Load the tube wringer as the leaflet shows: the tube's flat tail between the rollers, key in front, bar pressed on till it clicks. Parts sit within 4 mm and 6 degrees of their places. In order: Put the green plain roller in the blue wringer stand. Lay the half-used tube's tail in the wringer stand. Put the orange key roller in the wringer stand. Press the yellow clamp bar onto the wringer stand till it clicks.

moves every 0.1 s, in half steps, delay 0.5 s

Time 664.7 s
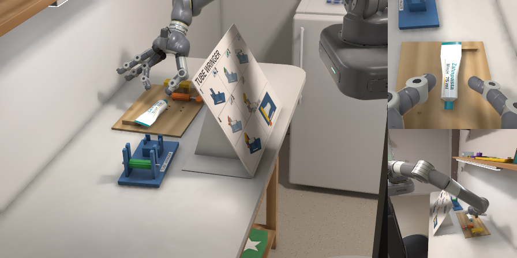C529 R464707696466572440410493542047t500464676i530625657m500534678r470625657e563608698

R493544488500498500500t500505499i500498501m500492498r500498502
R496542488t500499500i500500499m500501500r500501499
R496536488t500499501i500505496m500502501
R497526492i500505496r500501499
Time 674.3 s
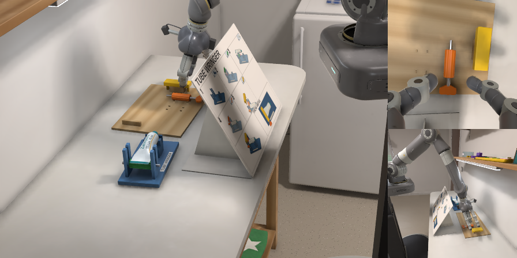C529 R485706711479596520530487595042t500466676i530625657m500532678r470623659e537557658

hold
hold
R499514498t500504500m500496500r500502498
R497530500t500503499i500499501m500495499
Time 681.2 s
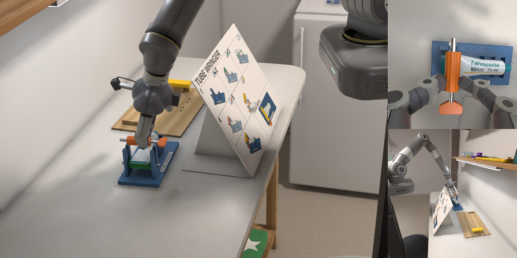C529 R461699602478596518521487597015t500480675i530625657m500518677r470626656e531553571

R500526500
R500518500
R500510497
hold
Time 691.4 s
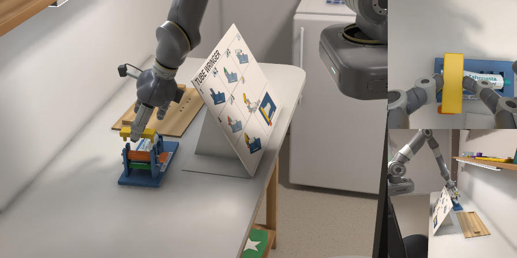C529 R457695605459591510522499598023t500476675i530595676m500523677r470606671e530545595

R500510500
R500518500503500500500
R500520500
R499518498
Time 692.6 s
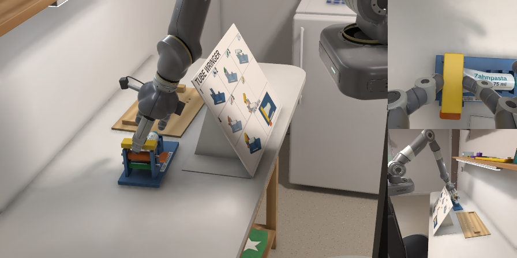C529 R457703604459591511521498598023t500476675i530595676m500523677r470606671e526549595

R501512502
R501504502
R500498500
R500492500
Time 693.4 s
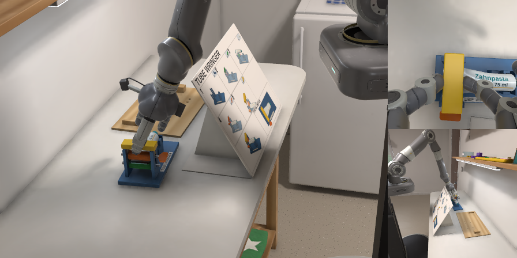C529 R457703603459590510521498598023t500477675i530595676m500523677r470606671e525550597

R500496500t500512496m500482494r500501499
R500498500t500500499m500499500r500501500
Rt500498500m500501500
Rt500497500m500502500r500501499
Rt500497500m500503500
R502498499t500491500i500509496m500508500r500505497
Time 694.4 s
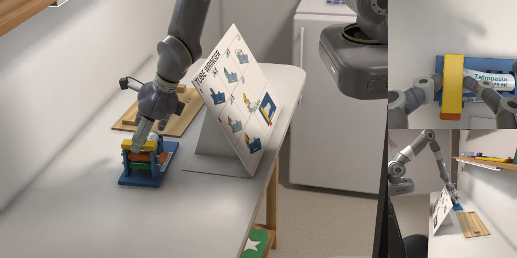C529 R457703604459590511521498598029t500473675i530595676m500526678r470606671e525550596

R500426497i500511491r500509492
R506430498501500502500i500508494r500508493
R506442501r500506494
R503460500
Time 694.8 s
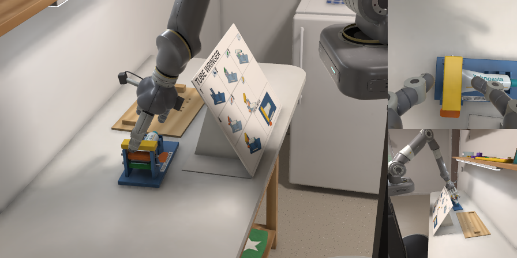C529 R457698604459591510521498598058t500459675i530611668m500541678r470615665e528547594

R500480500r500505496
hold
Rr500505496
hold
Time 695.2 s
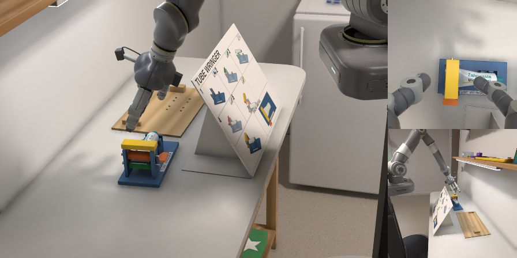C529 R457682603459591510521499598064t500455675i530624657m500543678r470621661e539540583

hold
hold
hold
hold
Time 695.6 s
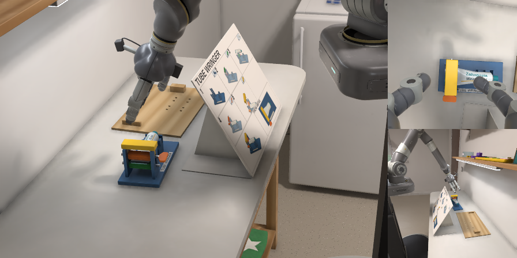C529 R457678604460591510521498598064t500455675i530625657m500543678r470623659e544537580

hold
hold
hold
hold
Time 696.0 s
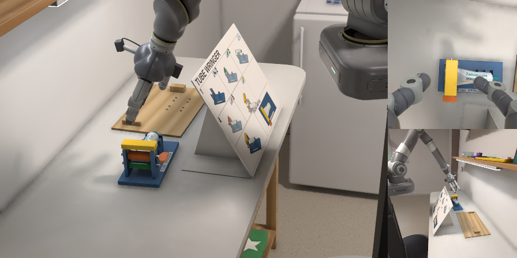C529 R457678604460591510521498598064t500455675i530625657m500543678r470625657e544538580

hold
hold
hold
hold
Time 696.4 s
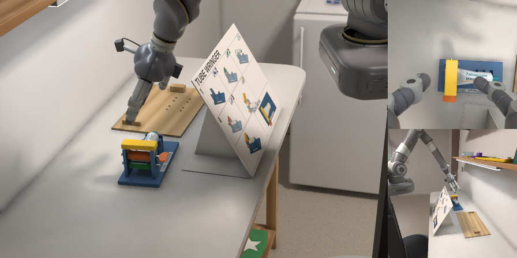C529 R457678604460591510521498598064t500455675i530625657m500543678r470625657e544538580

done
